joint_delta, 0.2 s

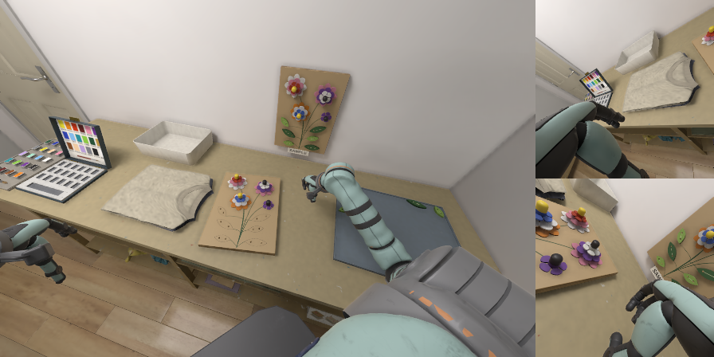R joints 1 35 15 122 59 -102 52, 408 -412 94, 1 0 -100, 97 -25 1, 21, tips 14 16 90, 14 63 91, 6 36 62. L joints 43 47 -16 136 106 -149 116, 419 206 253, 0 0 -100, -100 0 0, 81, tips 13 10 103, 18 -89 104, 3 -90 105. Torso joints 275. Base. Head -30 40. Camera 114 -43 606, 60 -38 -70, -50 -87 5

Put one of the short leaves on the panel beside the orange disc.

R441524566491532541453499t499500500i500500500m500500500 L500500499500499500500500 B500500500
